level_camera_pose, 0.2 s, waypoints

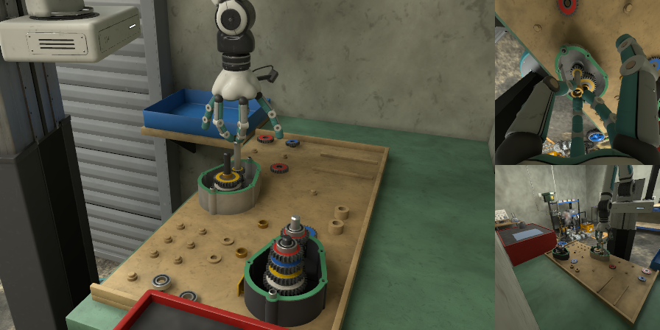R -23 370 935, 0 100 -1, -32 0 -95, 17, tips 0 -16 146, 89 -29 145, 10 13 147, -10 14 146, -90 -29 144. Base. Camera 527, 0 43 90, 100 0 0
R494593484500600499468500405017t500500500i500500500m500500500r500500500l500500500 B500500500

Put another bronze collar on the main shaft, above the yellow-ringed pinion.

R494594484501600499468500405002t500507497m496496498r504496497
